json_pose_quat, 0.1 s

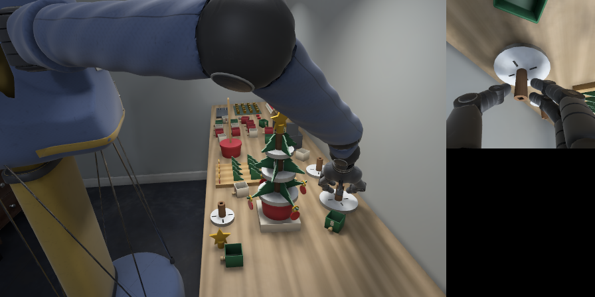R 911 -331 70, 39 42 -82, -73 68 0, 36, tips 0 -30 177, 15 28 178, -15 28 178. Base. Camera 356 -969 611, 19 88 -43, 97 -23 -6
{"arm": {"position": [0.911, -0.331, 0.070], "rotation": [0.277, -0.382, 0.874, 0.121], "gripper": 0.036, "thumb": [0.000, -0.030, 0.177], "index": [0.015, 0.028, 0.178], "middle": [-0.015, 0.028, 0.178]}, "base": [0.000, 0.000, 0.000]}

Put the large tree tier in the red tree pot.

{"arm": {"gripper": 0.026, "thumb": [0.000, -0.025, 0.177], "index": [0.015, 0.023, 0.178], "middle": [-0.015, 0.023, 0.178]}}
